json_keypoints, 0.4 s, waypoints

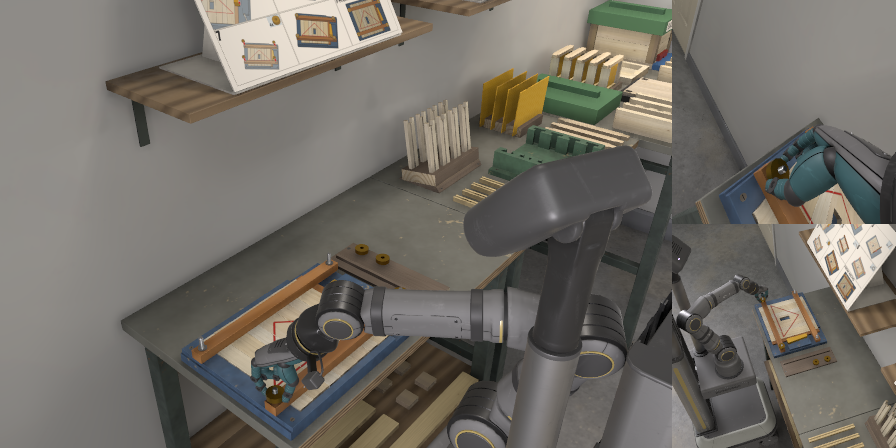R 317 205 60, 0 0 -100, 95 31 0, 11, tips 12 23 104, 13 57 105, 6 37 53. Base. Camera -221 674 807, 56 -64 -53, -75 -66 -1
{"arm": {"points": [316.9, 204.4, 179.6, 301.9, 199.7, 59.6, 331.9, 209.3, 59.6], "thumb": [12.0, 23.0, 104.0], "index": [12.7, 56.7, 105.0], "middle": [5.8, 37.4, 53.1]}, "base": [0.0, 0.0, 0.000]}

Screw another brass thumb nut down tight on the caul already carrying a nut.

{"arm": {"points": [316.0, 204.1, 180.4, 306.8, 208.0, 60.3, 326.0, 200.6, 60.4], "thumb": [17.3, 58.1, 87.0], "index": [19.6, 21.8, 87.0], "middle": [5.8, 37.6, 52.7]}}
